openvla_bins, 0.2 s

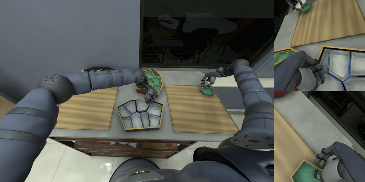R 512 -38 735, -6 82 58, -27 -57 78, 14, tips 15 33 124, 24 62 126, 6 61 125, -10 40 66, -21 39 59. L 73 70 626, -15 78 61, -88 17 -43, 0, tips 15 -39 124, 24 -53 125, 6 -53 125, -10 -42 56, -22 -42 51. Base. Head -16 49. Camera 1370, 0 -66 -75

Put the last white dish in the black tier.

128 130 131 128 128 128 38 128 128 128 128 128 128 128 128 128 128 128 128 128 128 128 128 130 129 128 128 128 0 128 128 128 128 128 128 128 128 128 128 128 128 128 128 128 128 128 128 128 128
